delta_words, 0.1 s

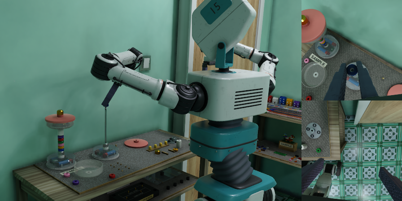R 358 305 1845, 0 100 0, 81 0 59, 128. L -200 350 1527, -50 87 3, 7 0 100, 23. Base. Camera 621, 1 21 98, 100 -3 0

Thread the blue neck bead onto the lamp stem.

R right 0 L down 6 close 23 B500500500
